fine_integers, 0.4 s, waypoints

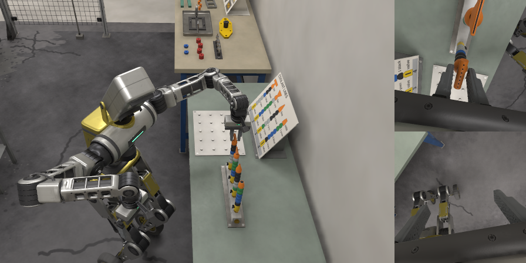R 334 -315 1094, 0 0 -100, 0 -100 0, 110. L 426 303 1025, 1 0 -100, -84 -54 -1, 23. Base. Camera 829 -811 2193, -34 63 -70, 86 50 3
33448,-31500,109409,31414,-2,6,11000,42629,30280,102518,-27528,15063,-76,2277,0,0,0

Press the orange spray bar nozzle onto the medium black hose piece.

33432,-31501,109379,31416,-1,0,11000,42571,30321,103475,-27510,15069,-49,3578,-19,0,-3
